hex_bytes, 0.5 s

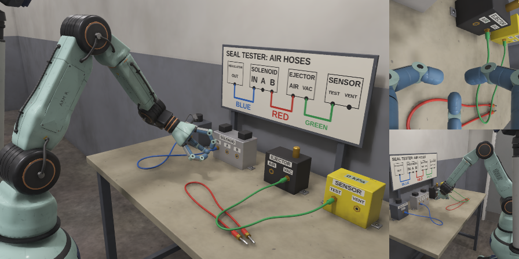R 52 433 1025, 80 58 -17, 11 -41 -91, 29, tips 0 -23 133, 20 11 132, -19 12 133. Base. Camera 1388, 0 32 95, 100 0 0

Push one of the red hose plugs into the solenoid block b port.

6FFA9E8BA518618A87CB2800800800800800800800800800800800800
